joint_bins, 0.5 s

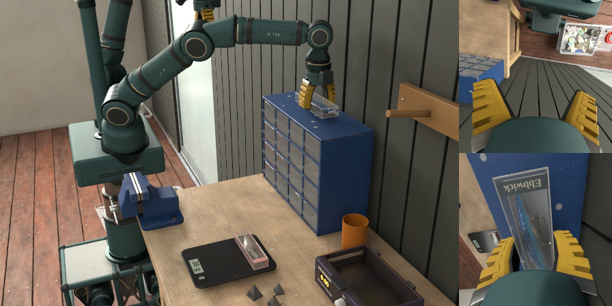R joints 23 36 -8 47 -13 87 61, 573 -539 339, -1 0 -100, 100 0 -1, 49. L joints -46 20 3 85 -14 91 51, 387 -72 490, 0 0 -100, 0 100 0, 87. Torso joints 181. Camera -93 -1749 823, 28 86 -42, 94 -33 -4

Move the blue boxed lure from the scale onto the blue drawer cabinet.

129 128 128 136 128 120 129 115 128 128 128 128 128 128 128 254 128
